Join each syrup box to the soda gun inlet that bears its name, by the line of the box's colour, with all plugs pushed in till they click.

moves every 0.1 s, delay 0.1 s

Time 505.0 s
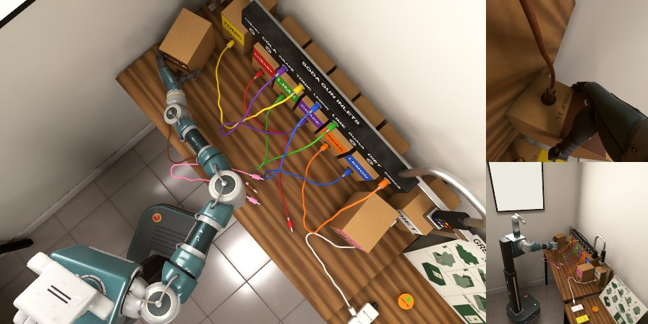C586 R456814358546528584412500548096t515477617i521616619m504610622r487614617l471619590e498764244

Rl500499501
Rt500503501i500492503m500497502l500499501
hold
Ri500493503l500499501
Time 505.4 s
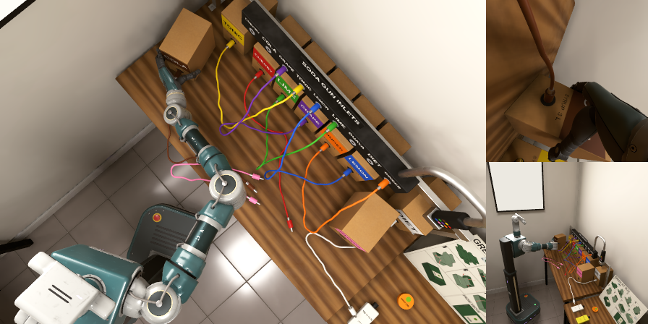C586 R456814358546528584412500548096t515479617i521613620m504609623r487614617l472617592e498764244

R503500499l500499501
Rt500501501
Rt500502501i500494503m500498500l500499501
Rt500503501i500493503
Rt500504501i500492503r500499500l500499501
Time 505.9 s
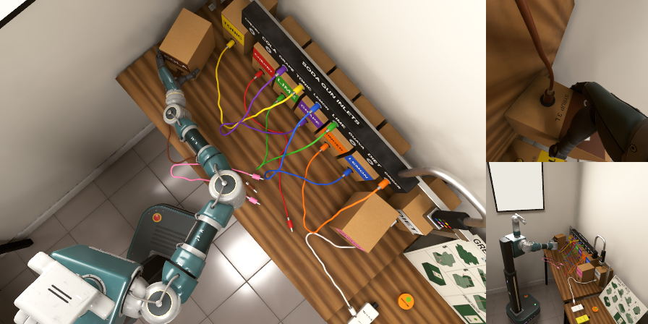C586 R455814358546528584412500548096t515481619i521613620m504608624r487614617l472617593e498764244

Rt499503502
Rt500499500i500498500m500504498r500503498l500501499
Rt501490496i500507495m500512493r500509494l500502498
Rt504486493i500512491m500517489r500512492
Rt498489493i500512491m500514491l499502498
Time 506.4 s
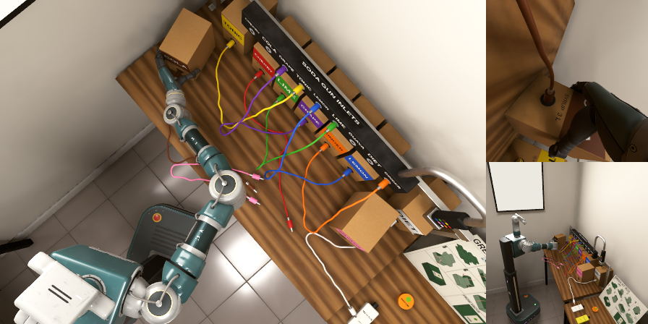C586 R456814358546528584412500548096t516475616i521618616m504618618r487621612l472618591e498764244

Rt498493495i500508495l499502497
Rt498498497i500503498l499503497
Rl499503496
Rl499503496
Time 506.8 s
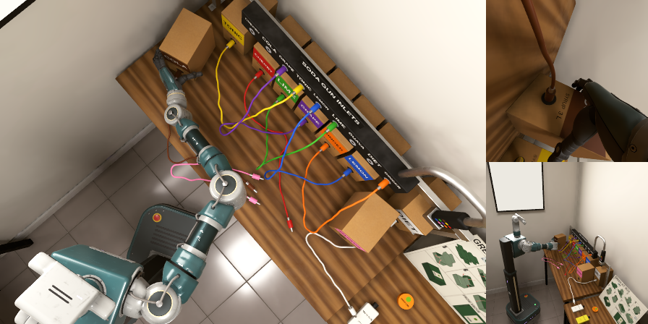C586 R457814358546528584412500548096t514468611i521625611m504625613r487625609l471620589e499764244

R500499499500499500500l499503496
R501499498l499504496
R502500498500498500500
R501500497500497500500l499501498
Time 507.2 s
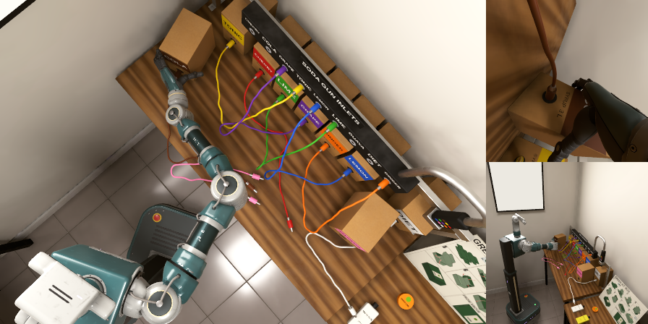C586 R457814357545528585412500547096t515468611i521625611m504625613r487625609l470624585e500764243

R501500497l500498502
R501500498500498500500l501498503
R500500499l501498503
Rl501499501
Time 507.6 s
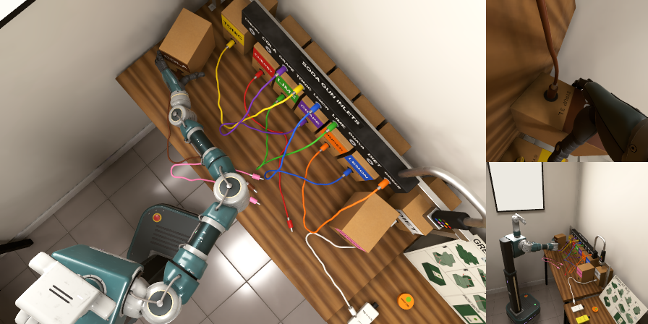C586 R458814357542528586410500544096t515468611i521625611m504625613r487625609l470622587e501765243

hold
R499499499
Rl499501498
Rt500504503i500495504m500494504r500494504l500499501
Rt500509506i500489508m500489508r500489508
